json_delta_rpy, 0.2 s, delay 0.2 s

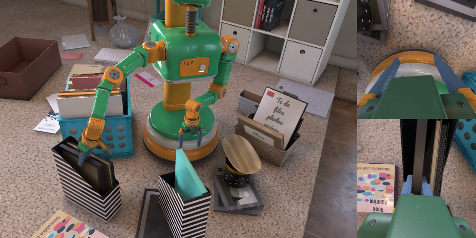R 305 -517 278, -24 -31 -92, -67 73 -7, 18. L 226 -31 183, 0 0 -100, 0 -100 0, 80. Camera 1236 -441 1159, -76 26 -60, 29 95 4

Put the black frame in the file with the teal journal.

{"right": {"position": {"x": 1.7, "y": 1.0, "z": 23.6}, "rotation": {"roll": 0.2, "pitch": 0.2, "yaw": 0.0}, "grip": 0.00}}
